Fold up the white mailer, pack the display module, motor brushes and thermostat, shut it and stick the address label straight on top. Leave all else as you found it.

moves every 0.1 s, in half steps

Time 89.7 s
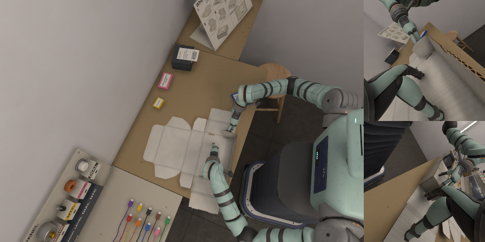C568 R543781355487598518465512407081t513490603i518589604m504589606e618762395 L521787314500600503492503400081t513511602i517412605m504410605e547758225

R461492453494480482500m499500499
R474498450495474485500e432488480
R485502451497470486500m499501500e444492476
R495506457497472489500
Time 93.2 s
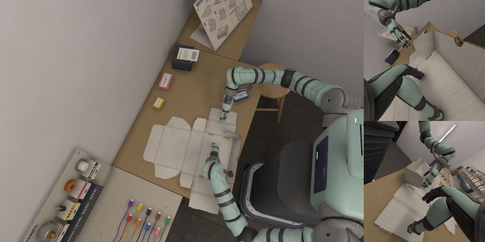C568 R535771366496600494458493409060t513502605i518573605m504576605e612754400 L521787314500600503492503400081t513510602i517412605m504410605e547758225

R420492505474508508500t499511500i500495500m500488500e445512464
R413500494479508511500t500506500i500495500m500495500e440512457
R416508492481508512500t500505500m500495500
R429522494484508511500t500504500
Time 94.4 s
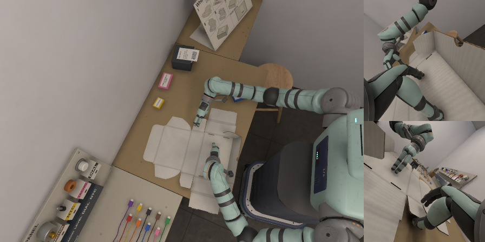C568 R504784358480593468450462422040t512513605i518565605m504565605e592760380 L521787314500600503492503400081t512510602i517412605m503410605e548758225

R491468472
R491456469 Lt500495501
R489454461t501501500
R488462451 Lm500500501
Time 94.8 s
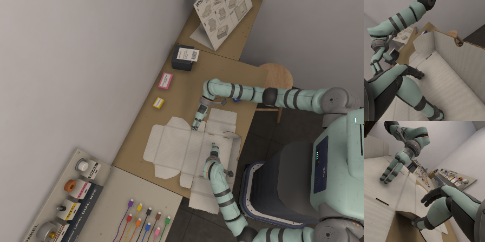C568 R502775350480593468450463422041t512512605i518565605m504565605e590759379 L521787314500600503492503400081t513510602i517412605m503410605e548758225

R485474444500500500500
R483490439e480506467
R483504439
R485518444t501502499
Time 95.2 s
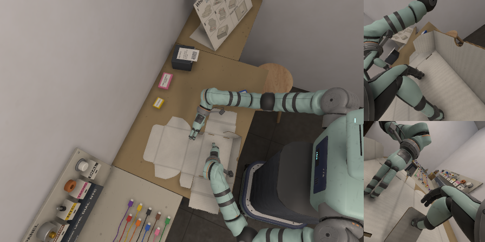C568 R498774337480593469450463422041t513512605i518565605m504565605e587760373 L521787314500600503492503400081t513510602i517412605m503410605e547758225

R487528455
R491534469 Lm500500501
R495534478t501502500
R498528487
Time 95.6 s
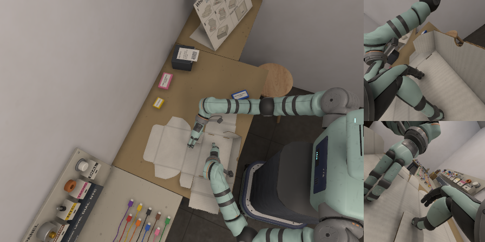C568 R497782330480593468450463422039t513514604i518565605m504565605e586762367 L521787314500600503492503400081t513510602i517412605m504410605e547758225

R499518495
Rt500500501
R501504503
R502480515t500499501 L500518500
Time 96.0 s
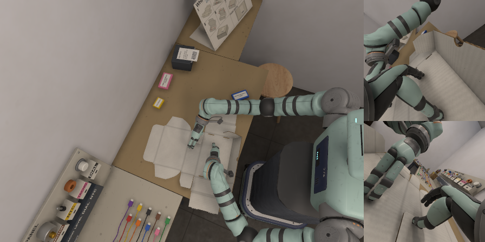C568 R497782330480593469450463421037t513515604i518565605m504565605e586762366 L521787314500600503492503400081t513510602i517412605m503410605e547758226

R506456532500500500500t500498501 Lt501495501
R508456537508500495500t500498500
R508476533515500490500 Lm499500501
R506486529517500487500
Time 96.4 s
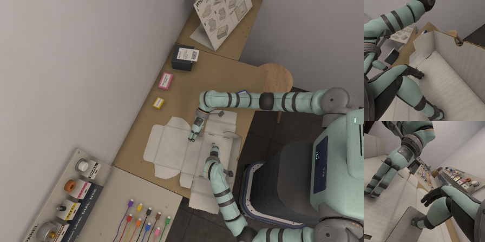C568 R499775337484596476449471419039t513513605i518565605m504565605e585759372 L521787314500600503492503400081t513510602i517412605m504410605e547758225

R505488526517498487500
R507494523514492485500
R509500520510484480500
R509502517506480478500
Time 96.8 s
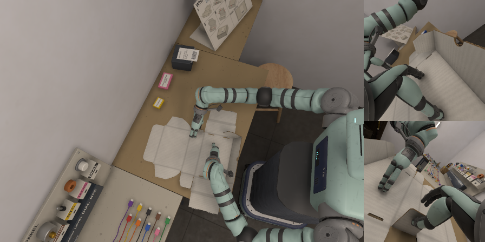C568 R501774342499599485453486413040t513513605i518565605m504565605e581752376 L521787314500600503492503400081t513510602i517412605m504410605e547758225

R509502517505480480500
R509502517505480480500
R509502517505480480500
R509502517505482480500
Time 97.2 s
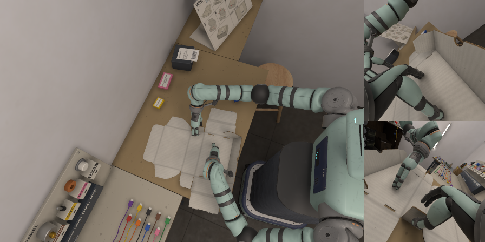C568 R503775346516598489465495406040t513513605i518565605m504565605e574744375 L521787314500600503492503400081t513510602i517412605m504410605e547758225

R508500514507482481500
R505500510504488489500
hold
hold
R500498500
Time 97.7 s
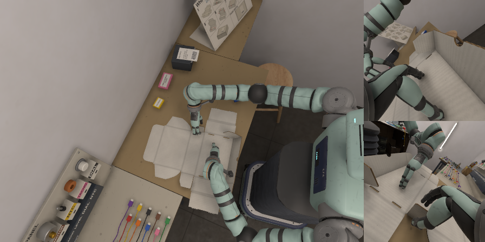C568 R504775348523597493472500404040t513513605i518565605m504565605e570738373 L521787314500600503492503400081t513510602i517412605m504410605e547758225

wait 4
Lm499501501
hold
hold
Lt500495501
hold
Rt500502500i500499500m500499500
Rt500506500i500495500m500495500
hold
Rt500505500i500495500m500495500
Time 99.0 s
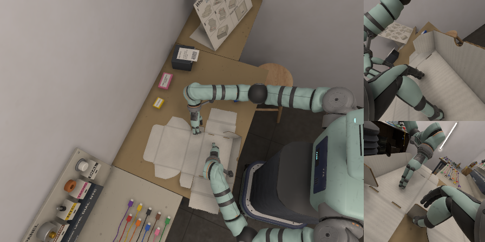C568 R504775348523597493472500404031t513517605i518561605m504561605e570738373 L521787314500600503492503400081t513510602i517412605m503410605e547758225

Rt500505500i500495500m500495500
Rt500504500i500496500m500495500 Lm499501502
Rt500505500i500495500m500495500
Rt500505500i500495500m500495500
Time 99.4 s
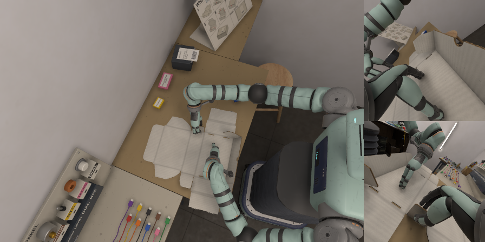C568 R504775347523597493472500404021t513522605i518556605m504556605e570738373 L521787314500600503492503400081t513510602i517412605m503410605e547758225

Rt500505500i500495500m500495500
Rt500505500i500495500m500495500 Lm499501501
Rt500505500i500495500m500495500
Rt500505500i500495500m500495500
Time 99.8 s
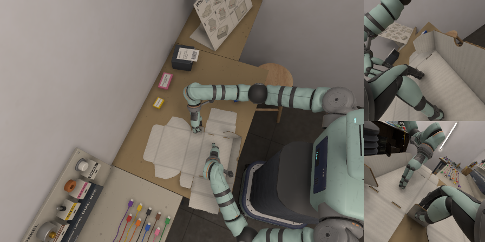C568 R504775348523597493472500404009t513528605i518550605m504550605e570738373 L521787314500600503492503400081t513510602i517412605m503410605e547758225

Rt500505500i500495500m500495500
Rt500506500i500495500m500495500
Rt499506500i500495500m500495500
Ri500495500m500496500
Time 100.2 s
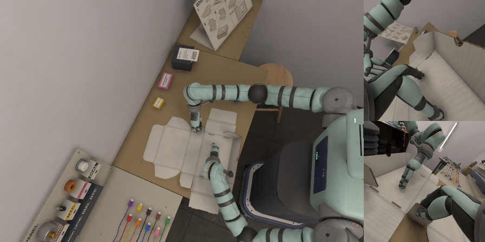C568 R504775347523597493472500404000t513532605i518545606m504545606e570738373 L521787314500600503492503400081t513510602i517412605m503410605e547758225

Rt500506497i499496498m500498498
Rt501513494i499493496m500497497
Rt502519491i499490494m500495496
R507498500503500511500
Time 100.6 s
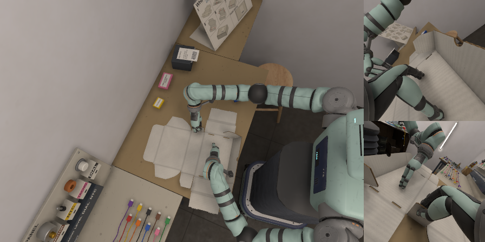C568 R504776347522597494472500404000t513534604i518544605m503545605e570738373 L521787314500600503492503400081t513510602i517412605m503410605e547758225

R518496497508500526500t502517493m500494497
R525496497510500534500
R526498495510500534500i498490496
R527500493510500534500e554554511
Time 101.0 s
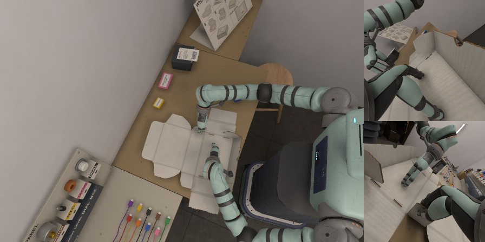C568 R508775346497600501472500404000t512534604i517544605m503545605e581749380 L521787314500600503492503400081t513510602i517412605m504410605e547758225

R527502493510500534500
R529506494510500534500
R529508494510498534500
R532512494509498531500 Lm499501501
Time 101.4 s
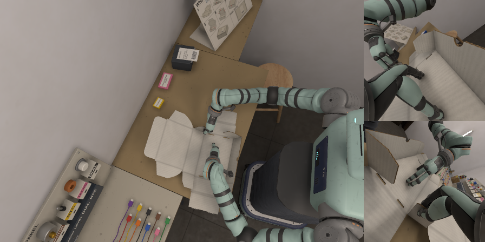C568 R513775345473596508472500404000t511534604i516544605m503545605e593760381 L521787314500600503492503400081t513510602i517412605m503410605e547758225

R536516491508500526500 Lm499501500
R538524488505500515500
R536532487501500505500t505516493e543534486
R532538486e536530482
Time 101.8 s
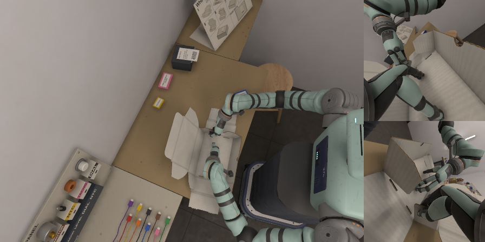C568 R521780343460591512472500404000t511534604i516544605m503545604e604768379 L521787314500600503492503400081t513510602i517412605m503410604e547758226

R528542489 Lt500495501
R518530494 Lm500501502
R507514497
hold
